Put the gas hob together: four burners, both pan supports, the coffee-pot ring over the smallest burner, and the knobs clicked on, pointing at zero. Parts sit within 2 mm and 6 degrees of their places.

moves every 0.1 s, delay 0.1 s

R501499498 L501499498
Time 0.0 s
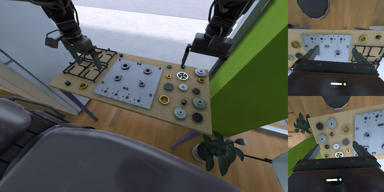C556 R557573329500600500408500538110e580497255 L434580344500600500408500538110e403497275 E522555

E491502
E471506
R500500498 E453510
E451511
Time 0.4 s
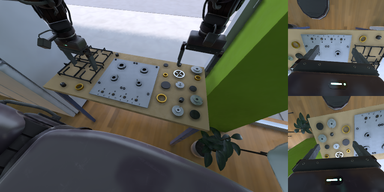C557 R550573332500600500405500532110e578497261 L427580339500600500405500532110e400496268 E518556

E466508
hold
hold
hold
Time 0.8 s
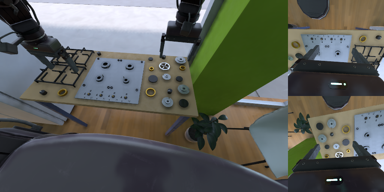C559 R534572339500600500402500518110e572496272 L411579328500600500402500518110e395496254 E510558

hold
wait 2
R501498499 L500498499
R501493499e498495502 L500493499e501493503
R501485498e499486502 L501485498e501485503
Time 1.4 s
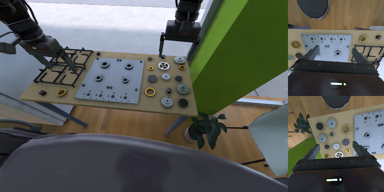C559 R534572339500600500402500517110e572496272 L411579328500600500402500517110e395496253 E510558

R501478498e498480501 L501477498e501479503
R501475498e496479501 L501474498e502478503
R501475498e496480501 L501475498e503478503
R501479498e497481502 L501478498e502479503
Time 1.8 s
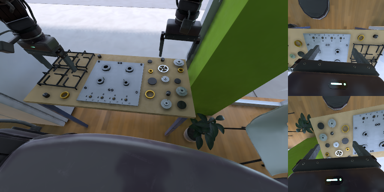C559 R534570339500600500402500517110e572496272 L411577328500600500402500517110e396495253 E510558

R501486499e500483503 L501485499e499482505
R501494499
hold
hold
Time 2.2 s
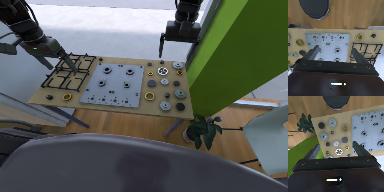C559 R534572339500600500402500517110e572496272 L411579328500600500402500517110e395496254 E510558

hold
hold
hold
L500499498
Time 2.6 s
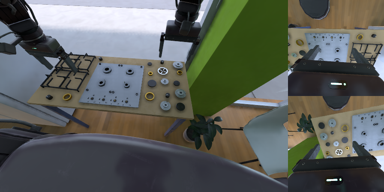C559 R534572339500600500402500517110e572496272 L411579328500600500402500517110e395496253 E510558

L497500498501501499500
L493502497
L490504496502502498500
L487506495502503497500
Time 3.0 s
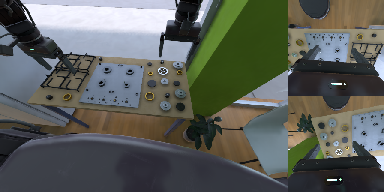C559 R534572339500600500402500517110e572496272 L408580327501600501402501519110e394497252 E510558

L485509493502503496500e486514493
L485512493503504495500e482518491
L485516493503506495500e482521491
L487521492503508495500e482524492
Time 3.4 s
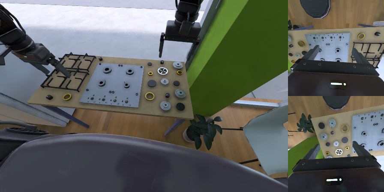C559 R534572339500600500402500517110e572496272 L402585325509599505403507525110e387503247 E510558

L491525492503509494500e482528492
L496529492504511493500e482531494
L501533493504513493500e482535497
L508536495504516493500e484538502
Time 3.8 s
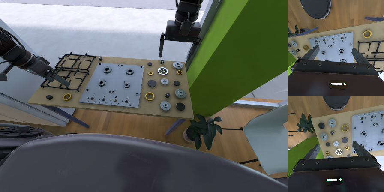C559 R534572339500600500402500517110e572496272 L398597322520598508410515540110e379515243 E510558

L516538497504518494500e486539506
L524539498504521494500e488541511
L531538500505524494500e491540516
L536535501506526495500e495538520
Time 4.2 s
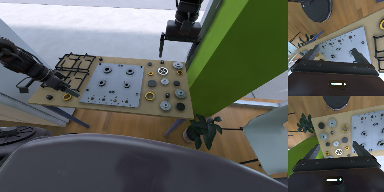C559 R534572339500600500402500517110e572496272 L406615322532595505428521566110e373532244 E510558

L541532502506528496500e498535526
L544529503507529498500e502532531
L544525503508531499500
Re498501502 L543522503508532500500e508522534
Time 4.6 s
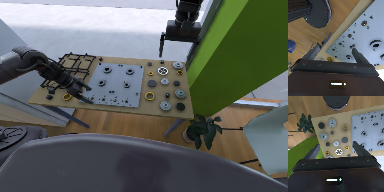C559 R534572339500600500402500517110e572496272 L424629324538592499464516592110e372546254 E510558

L539519502508532502500e510515535
L537514504510535503500e513509538
L531512503509533505500e515504537
L525509503509530506500e516501535
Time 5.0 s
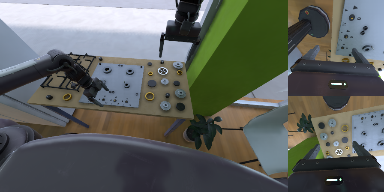C559 R534572339500600500402500517110e572496272 L440637325533594493514503599110e377554269 E510558

L519506504508529506500e516495531
L513505505508528507500e516491528
L508503506508525508500e515490526
L504501506507522508500e515489521
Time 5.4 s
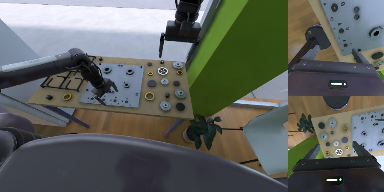C559 R534572339500600500402500517110e572496272 L448641328517598493559495581110e385550284 E510558

Re498501502 L501499506506520508500e515488519
L499499506505517508500e513488516
L498498506504514507500e512490513
L498496505503511506500e510491511
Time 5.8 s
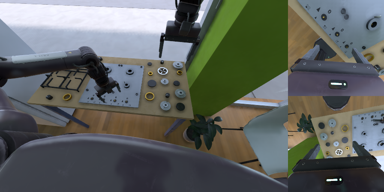C559 R534572339500600500402500517110e572496272 L447640331506600497577497563110e389546289 E510558

L498497503502508504500e508493508
L499498502501504502500
L499499500501502501500
hold
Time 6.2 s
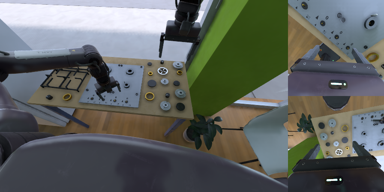C559 R534572339500600500402500517110e572496272 L446640333500600500584500555110e391543292 E510558

hold
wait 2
L502499498
L502498497
hold
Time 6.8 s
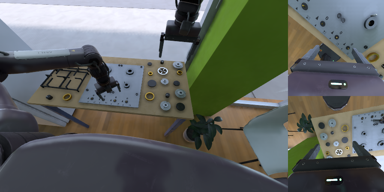C559 R534572339500600500402500517110e572496272 L446640333500600500584500554110e391543292 E510558

hold
R502501498500500500460 L501499499
R508508501500498500460
R515518503500495500460
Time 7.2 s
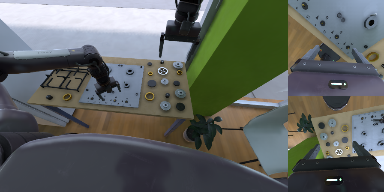C559 R534572339500600500402500517110e572496272 L446640333500600500584500554110e391543292 E510558

R524531504500492500500
R532542504500489501460
R536548501501485501464
R537549495501482500500
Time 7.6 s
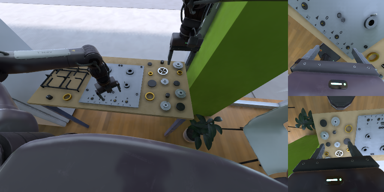C559 R543585341500600499400500506071e580502274 L447640333500600500584500554110e392543292 E510558

R536547488500479500500e532526503
R536546482500476500500e537532500
R536545476500475500500e539532494
R534541470501476500500e538529487
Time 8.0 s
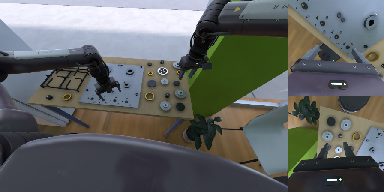C559 R559607337500600499404500474049e595513274 L446640333500600500584500554110e391543292 E510558

R533538464501476500500e538528481
R531535458500476500500e537530476
R528531454500477500500e534527471
R526528451500478500500e532525465
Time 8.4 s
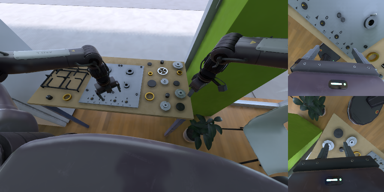C559 R573625322500600500420500440049e612525265 L446640333500600500584500554110e391543292 E510558

R524524449500479500500e529525461
R522522446500480500500e526525455
R521519444500481500500e522526449
R519517443500481500500e518528443
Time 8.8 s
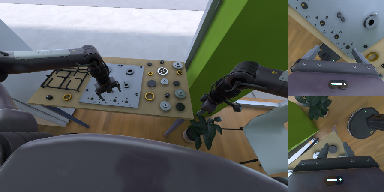C559 R584636300499600500443500418049e626537246 L446640333500600500584500554110e391543292 E510558

R517514442500482500500e512530439
R516512441500483500500e504528433
R515511440500484500500e496523429
R513510440500485500500e486512429
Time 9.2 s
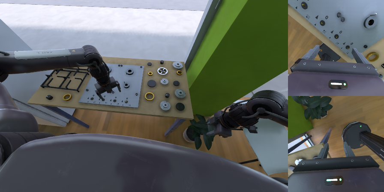C559 R592644272499600500471500404049e630552209 L446640333500600500584500554110e391543292 E510558

R514508439499485499500e479499429
R513507439500486499500e468491429
R511506439500489500500e458488430
R511505438500491500500e449483435
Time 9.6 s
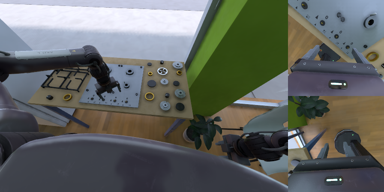C559 R598648249499600500490500400049e621552184 L446640333500600500584500554110e391543293 E510558

R509504439500492500500e444475446
R508504440500492500500e451456465
R507503446500493500500e466447487
R507502454500494499500e480449502
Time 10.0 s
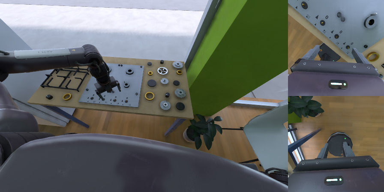C559 R602649222499600500503500400049e598538161 L446639334500600500584500554110e391543293 E510558

R505502467500496499500e490464507
R504501477500498500500e497477508
R502501488e500489505
R500500496500499500500
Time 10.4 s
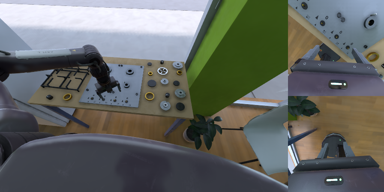C559 R605650207500600499509499400049e592521162 L446640334500600500584500554110e391543293 E510558

hold
hold
hold
B504503502
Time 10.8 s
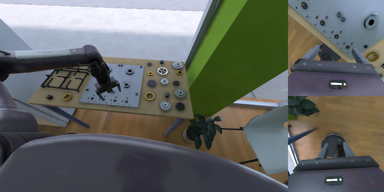C559 R605650206500600499510499401049e592520163 L446640334500600500584500554110e391543293 E510558

B511508506
B518514511
B525520515
B532526518
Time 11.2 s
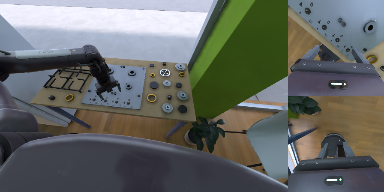C558 R604651207500600500510500401049e592521163 L446639334500600500584500554110e391543294 E510558

B538530522
B542534525
B546537527
B549540528
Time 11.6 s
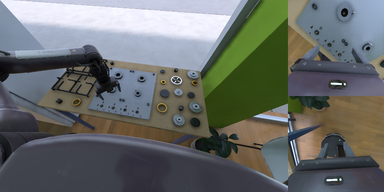C559 R605650206500600499510499400049e593520159 L446640334500600500584500554110e393543292 E510558

B551542530
B552542531
B552542531
B551542530
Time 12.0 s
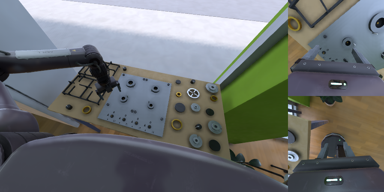C559 R605650206500600499510499401049e593520158 L446640334500600500584500554110e394543291 E510558

B549540529
B546537527
B542534525
B537530522
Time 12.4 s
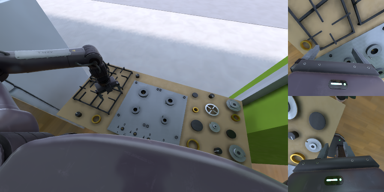C559 R605650205500600499510499400049e593520159 L446640333500600500584500554110e394543291 E510558

B531525518
B525519514
B518514511
B511509507
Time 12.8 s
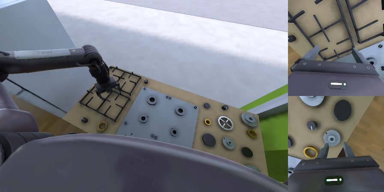C559 R605650205500600499510499400049e593520160 L447640333501600500584500554110e393543291 E510558

hold
hold
hold
hold
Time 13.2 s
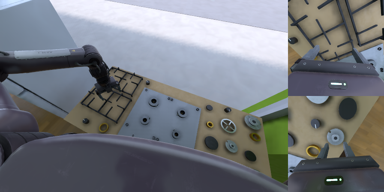C559 R605650206500600499510499400049e592520163 L446640333500600500584500554110e391543293 E510558

hold
hold
hold
hold
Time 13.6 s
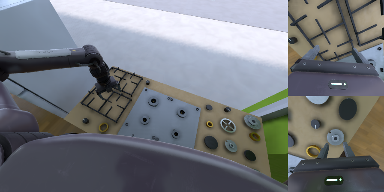C559 R605650206500600499510499401049e592520163 L446640334500600500584500554110e391543293 E510558

hold
hold
R501510500e513503506
R503520501501500500500e525507514
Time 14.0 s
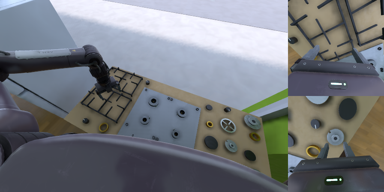C559 R605651206500600499510499400049e592520163 L446640334500600500584500554110e391543293 E510558

R503525500e529509517
R502526499e528510517
R501521499e521512513
R500514498
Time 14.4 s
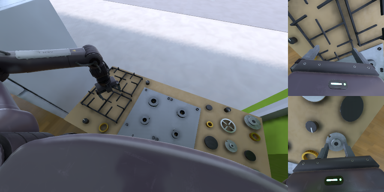C559 R606662206499600500510500400049e604525170 L446640334500600500584500554110e391543293 E510558

R499507499
hold
hold
hold
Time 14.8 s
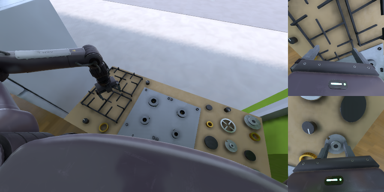C559 R606664206500600500510500400049e607527172 L446640334500600500584500554110e391543293 E510558

hold
hold
R500500499500500500480
hold
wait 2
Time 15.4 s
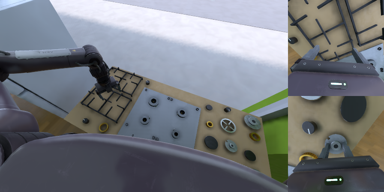C559 R606664206500600500510500400036e607527172 L446640334500600500584500554110e391543293 E510558

R499500499
hold
R499495499
R499487500e498486505
R496480512e500483508
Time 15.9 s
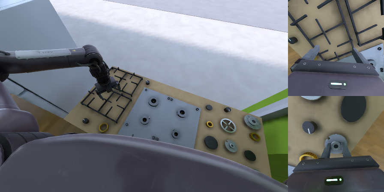C559 R606664206500600500510500400034e607527172 L446640334500600500584500554110e391543293 E510558

R490477530500501500500
R486479545500502500500
R483483553500502500500
R481487557500502500500e530529522
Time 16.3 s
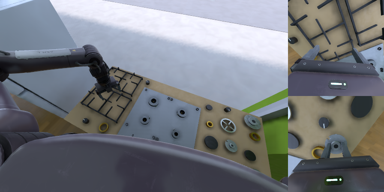C559 R603655219500600500508500400034e609523175 L446640334500600500584500554110e391543293 E510558

R480490558500502500500
R479491558500503500500
R477492557500504500500
R475493556501504500500
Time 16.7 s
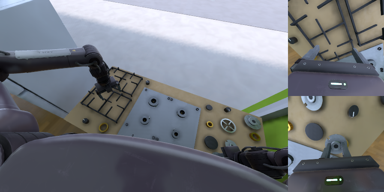C559 R594650244500600500505500400034e623538190 L446640333500600500584500554110e391543293 E510558

R472495555501505500500
R469496554500505500500
R468497554500505500500e498529578
R465498553500505500500e490521577
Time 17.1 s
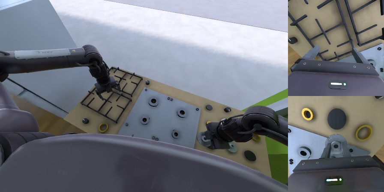C559 R582647269500600500499500400034e631555219 L446640333500600500584500554110e391543293 E510558

R462498550500505500500e482509576
R457499546500506500500e475496575
R454499543501506500500e467485572
R450499537501506500500e461479566
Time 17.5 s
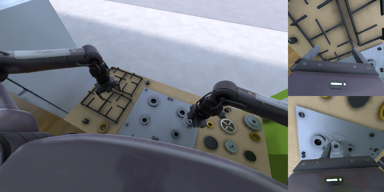C559 R566647292500600500490500401034e624559252 L446640333500600500584500554110e391543292 E510558

R446499530501507500500e456478559
R443499522500507500500e451486551
R440499513500507500500e450497542
R438499502501507501500e449498535
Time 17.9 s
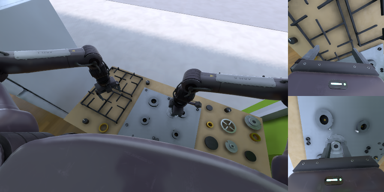C559 R539647307501600500478500402034e599551283 L446640333500600500584500554110e391543292 E510558

R438499492501507501500e448497529
R440499484500506501500e449501523
R443502476500504501500e448500519
R456510477500503500500e456504512
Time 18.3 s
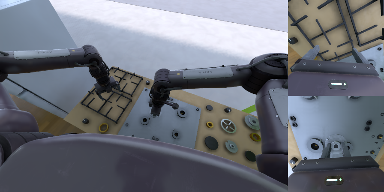C559 R515647304500600500470500405034e582550292 L446640333500600500584500554110e391543292 E510558

R475521485e471511506
R490523493
R498512497
R501503498
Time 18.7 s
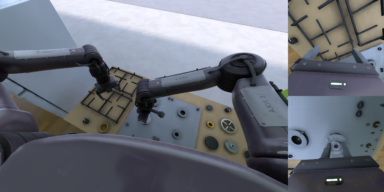C559 R502655298501600500467500406034e568553296 L447640333500600500584500554110e392543292 E510558

R501500499
hold
hold
hold
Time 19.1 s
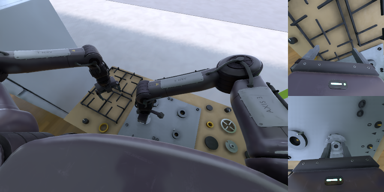C559 R502656297500600500467500406034e568554295 L446640333500600500584500554110e391543292 E510558

hold
hold
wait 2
R501498497
hold
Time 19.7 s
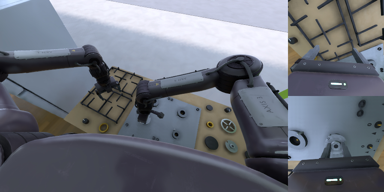C559 R502656297501600500467500406034e568554295 L447640333500600500584500554110e391543292 E510558

hold
hold
R502499499
hold
hold
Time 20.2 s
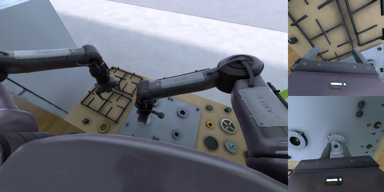C559 R502655297501600500467500406034e568554295 L447640333500600500584500554110e391543292 E510558

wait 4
R501501499
R501504499
R501507499
R501509499
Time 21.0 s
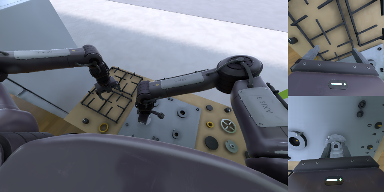C559 R502657297500600500467500406034e568555295 L447640333500600500584500554110e391543292 E510558

R501510499
R500508498
R501505498
R501502499
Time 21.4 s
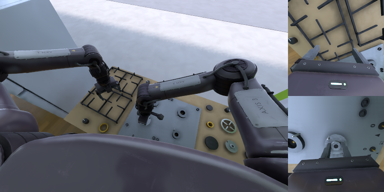C559 R502661297500600500467501406034e567558295 L447640333500600500584500554110e392543292 E510558

hold
hold
R501500499500500500513
hold
hold
